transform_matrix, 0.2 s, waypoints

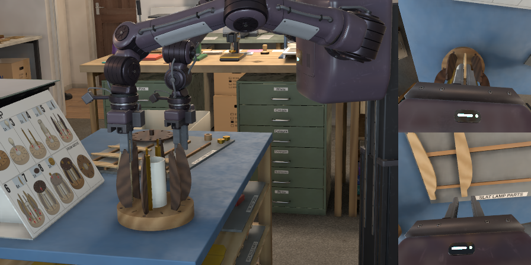R 456 -191 66, 0 0 -100, -56 -83 0, 30. L 627 167 148, 1 0 -100, -38 -92 0, 4. Base. Camera 668 1697 574, -14 -96 -24, -99 15 -4
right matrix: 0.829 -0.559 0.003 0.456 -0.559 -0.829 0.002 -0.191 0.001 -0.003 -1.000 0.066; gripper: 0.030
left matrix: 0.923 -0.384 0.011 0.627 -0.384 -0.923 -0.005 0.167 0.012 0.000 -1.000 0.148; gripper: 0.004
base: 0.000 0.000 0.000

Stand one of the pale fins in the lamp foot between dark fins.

right matrix: 0.829 -0.559 0.003 0.456 -0.559 -0.829 0.002 -0.190 0.001 -0.003 -1.000 0.067
left matrix: 0.923 -0.384 0.004 0.627 -0.384 -0.923 -0.002 0.166 0.005 0.001 -1.000 0.147; gripper: 0.000
base: -0.001 0.000 0.000
